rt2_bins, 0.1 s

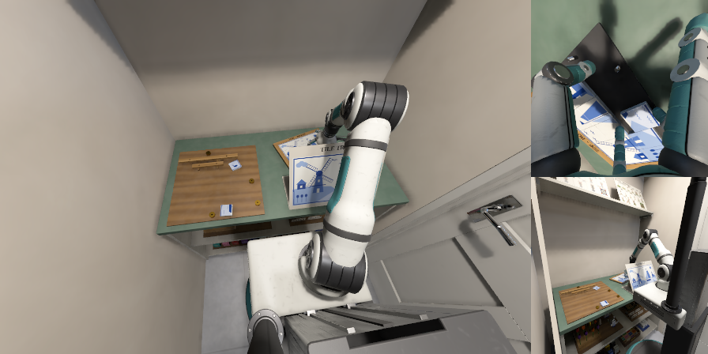R 647 -228 38, 18 -7 -98, -28 95 -12, 116, tips 0 -66 147, 111 -36 131, 38 54 147, -38 54 146, -113 -37 129. Base. Head -8 56. Camera 13 176 778, 55 -7 -83, -13 -99 0

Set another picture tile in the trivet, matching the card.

0 132 131 128 128 128 128 69 128 128 128 128 128 128 128 128 128 128 128 128 128 128 128 128 128 128 128 128
